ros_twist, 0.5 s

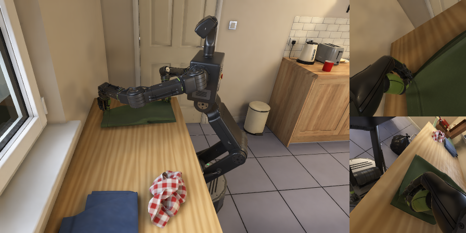R 292 -118 832, 0 0 -100, -45 89 0, 0, tips 13 49 120, 21 56 125, 3 55 125, -13 51 122, -27 53 109. L 620 175 839, 0 -1 -100, -65 76 0, 0, tips 15 -50 120, 24 -56 126, 5 -56 126, -13 -50 121, -27 -52 109. Base. Camera -132 1306 1574, 21 -83 -51, -96 -28 5

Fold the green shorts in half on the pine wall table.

right_twist: {linear: {x: 0.014, y: -0.035, z: 0.000}, angular: {x: 0.00, y: 0.00, z: 0.00}}
right_gripper: {position: 0.000}
right_thumb: {thumb_x: 0.000, thumb_y: 0.000, thumb_z: 0.000}
right_index: {index_x: 0.000, index_y: 0.000, index_z: 0.000}
right_middle: {middle_x: 0.000, middle_y: 0.000, middle_z: 0.000}
right_ring: {ring_x: 0.000, ring_y: 0.000, ring_z: 0.000}
right_little: {little_x: 0.000, little_y: 0.000, little_z: 0.000}
left_twist: {linear: {x: 0.017, y: -0.031, z: 0.001}, angular: {x: 0.00, y: 0.00, z: 0.07}}
left_gripper: {position: 0.000}
left_thumb: {thumb_x: 0.000, thumb_y: 0.000, thumb_z: 0.000}
left_index: {index_x: 0.000, index_y: 0.000, index_z: 0.000}
left_middle: {middle_x: 0.000, middle_y: 0.000, middle_z: 0.000}
left_ring: {ring_x: 0.000, ring_y: 0.000, ring_z: 0.000}
left_little: {little_x: 0.000, little_y: 0.000, little_z: 0.000}
cmd_vel: {linear: {x: 0.000, y: 0.000}, angular: {z: 0.000}}
